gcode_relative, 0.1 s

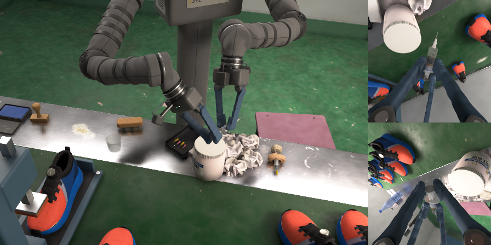R 647 -245 215, 43 48 -76, -73 -32 -61, 17. L 620 -187 222, 45 -25 -86, 86 38 35, 16. Camera 1322 -648 956, -68 32 -66, 40 92 3

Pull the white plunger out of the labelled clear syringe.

T1 G91 G1 X1.3 Y-3.5 Z-0.1 A0.0 B0.0 C0.0 S0.0
T2 G91 G1 X0.0 Y0.0 Z0.0 A0.0 B0.0 C0.0 S0.0
